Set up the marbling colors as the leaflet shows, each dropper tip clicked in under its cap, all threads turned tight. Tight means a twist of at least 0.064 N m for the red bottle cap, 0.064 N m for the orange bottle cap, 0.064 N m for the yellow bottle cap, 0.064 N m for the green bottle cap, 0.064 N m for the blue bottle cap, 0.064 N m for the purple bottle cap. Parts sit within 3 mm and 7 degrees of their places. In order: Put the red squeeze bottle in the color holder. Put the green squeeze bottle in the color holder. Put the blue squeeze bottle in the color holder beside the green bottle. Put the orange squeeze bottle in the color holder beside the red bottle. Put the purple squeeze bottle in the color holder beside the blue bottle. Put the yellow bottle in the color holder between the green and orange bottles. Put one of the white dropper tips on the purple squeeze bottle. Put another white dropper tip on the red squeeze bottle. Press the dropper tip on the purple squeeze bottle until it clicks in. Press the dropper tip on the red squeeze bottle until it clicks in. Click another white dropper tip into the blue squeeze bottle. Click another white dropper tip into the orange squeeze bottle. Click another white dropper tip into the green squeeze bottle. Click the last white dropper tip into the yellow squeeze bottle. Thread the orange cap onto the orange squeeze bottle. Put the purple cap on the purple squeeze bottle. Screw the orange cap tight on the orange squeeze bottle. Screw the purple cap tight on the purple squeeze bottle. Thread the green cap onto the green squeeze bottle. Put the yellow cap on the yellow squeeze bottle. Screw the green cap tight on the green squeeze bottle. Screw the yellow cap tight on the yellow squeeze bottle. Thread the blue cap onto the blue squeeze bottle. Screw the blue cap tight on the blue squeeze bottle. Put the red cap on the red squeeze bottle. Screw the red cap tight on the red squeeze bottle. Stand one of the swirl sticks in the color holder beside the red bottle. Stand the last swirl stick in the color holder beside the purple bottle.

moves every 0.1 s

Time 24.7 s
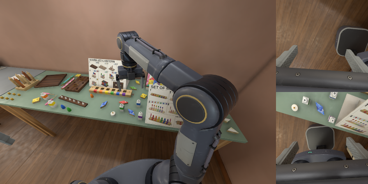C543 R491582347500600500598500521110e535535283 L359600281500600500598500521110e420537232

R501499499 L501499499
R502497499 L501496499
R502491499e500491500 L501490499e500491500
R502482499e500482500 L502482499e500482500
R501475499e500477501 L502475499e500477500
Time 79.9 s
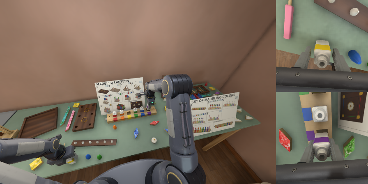C543 R524662379501600500479500598031e538555319 L397675285500600500592500539048e406544255

hold
hold
hold
hold
L500499499500500500494
hold
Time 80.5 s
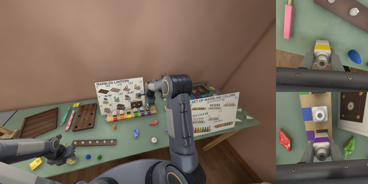C543 R524662379501600500479500598031e538555319 L397675285500600500592500539032e406544255

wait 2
R501500499
R500501500500500501500
R500503500
R500503500
R500504499
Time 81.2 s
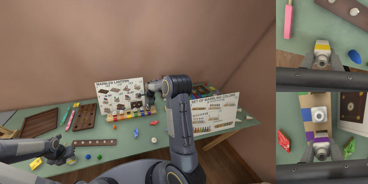C543 R524663380500600500479500598031e538556319 L397675285500600500592500539031e406544255

R501504499
R501504499
R501504500
R500505499
R500505499
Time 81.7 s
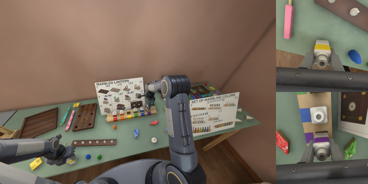C543 R524665380500600500479500598031e538557320 L397675285500600500592500539031e406544255

R501504499
R501504499
R501505499
R501505499
R501504499
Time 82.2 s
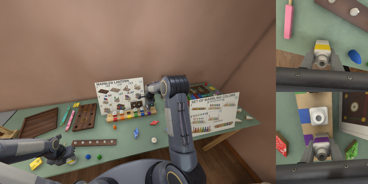C543 R524669380500600500479500598031e537559322 L397675285500600500592500539031e406544255

R501504499
R501505499
R501505499
R501505499
R501505499
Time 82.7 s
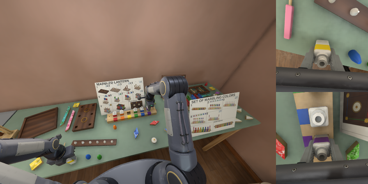C543 R524671380500600500479500598031e537560323 L397675285500600500592500539031e406544255

R501505499
R501504499
R501503499
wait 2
R501499499
hold
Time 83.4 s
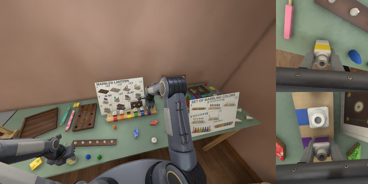C543 R524673380500600500479500598031e537561324 L397675285500600500592500539031e406544255

hold
hold
R501499499500500500517
hold
hold
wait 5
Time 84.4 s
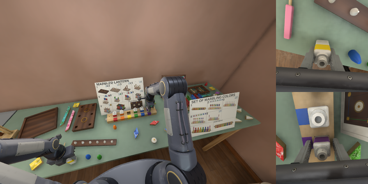C543 R524673380500600500479500598048e537561324 L397675285500600500592500539031e406544255

R500487499 L502487501
R500474499 L504474505
R501466499 L512464516
R501466498 L521463528500501500500
R503466493 L528465539500504500500
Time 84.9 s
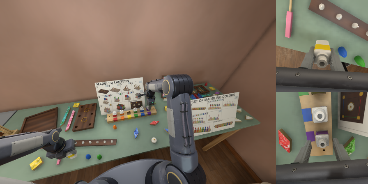C543 R524661379500600500479500598048e539555319 L401662292500600500592500539031e412540247

R506467486 L532467544500507500500
R508473482 L536472545500513499500
R507480483 L538476546500519499500
R505489490 L540479547501524500500
R502496496 L540481547501526500500
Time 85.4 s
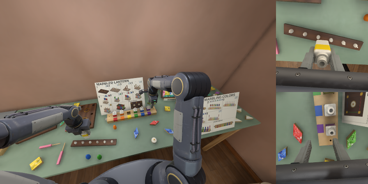C543 R527648373500600500479500598048e544547309 L420647316500600500599500512031e414540255

L541482547501527500500
L541483547500528500500
L542483546500530500500
L541484545500530499500
L541486545501530499500
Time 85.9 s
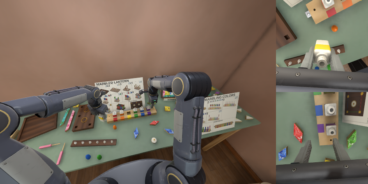C543 R527648372500600500479500598048e544547309 L441639340500600499592500461031e418545274

L543487547501532500500
L544490546501533500500
L544494545501532500500
L544501543501533500500
L545510541501533500500
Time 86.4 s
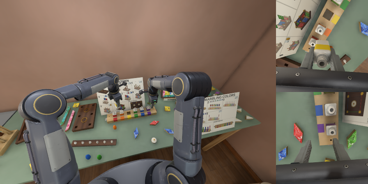C543 R527648372500600500479500598048e544547308 L464635365500600500554500416031e429557297

L540524531501529500500
L532535518501523500500
L521545504501515500500
L511548493501507500500
L504540489
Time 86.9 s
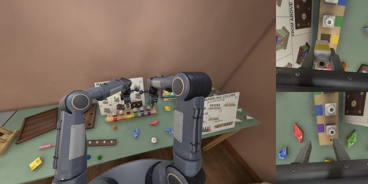C543 R527649372500600500479500598048e543547308 L479651373499600500522500402031e439570309

L501529490500501499500
L500514494
L499504497500500500500
hold
hold
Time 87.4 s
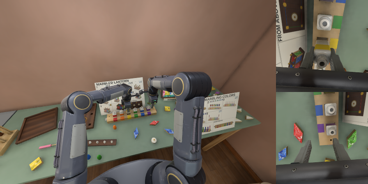C543 R527648372500600500479500598048e543547308 L479662370500600500520500402031e438572311

hold
hold
R499499499
L499499498
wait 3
L500500499
L501503500
L501505500e499507504
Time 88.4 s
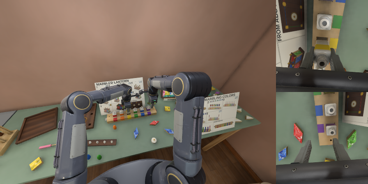C543 R527648372500600500479500598048e543547308 L479662370500600500520500402031e438572311

L500505500
L499504499
L499504499
L500505498
L500505499
